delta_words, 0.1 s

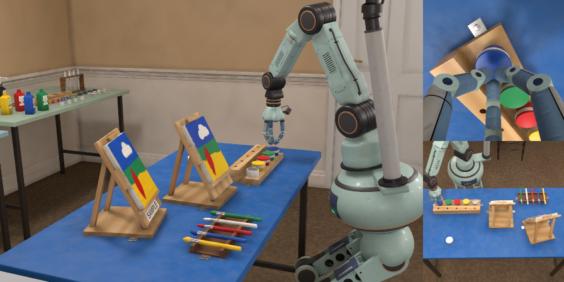R 249 526 2009, 0 100 0, 15 0 -99, 5, tips 0 -10 146, 9 5 146, -10 5 146. Base. Camera 608, 0 25 97, 100 1 0

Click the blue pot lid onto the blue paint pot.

R left 1 down 1 open 1t500501500i499500500m501499500 B500500500
